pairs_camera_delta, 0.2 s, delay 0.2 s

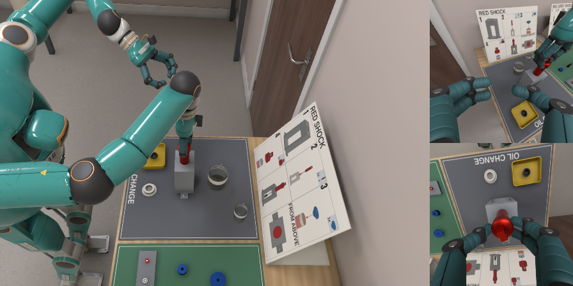R -87 11 963, -8 61 79, 3 -79 62, 28, tips 0 -23 145, 12 23 147, -12 22 146. L -140 -194 1030, 70 66 28, -42 69 -59, 31, tips 0 25 130, 12 -23 130, -12 -23 131. Base. Camera 972, 7 -62 -78

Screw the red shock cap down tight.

R: position x=+0 y=+0 z=+0 rotation rx=+0.2 ry=-2.0 rz=-2.5 grip=+4 thumb thumb_x=+0 thumb_y=-3 thumb_z=+0 index index_x=+0 index_y=+3 index_z=+0 middle middle_x=+0 middle_y=+3 middle_z=+0 | L: position x=+0 y=+0 z=+0 thumb thumb_x=+0 thumb_y=+0 thumb_z=+0 index index_x=+0 index_y=+1 index_z=+0 middle middle_x=+0 middle_y=+0 middle_z=+0 | base forward=+0 left=+0 turn_left=+0.0
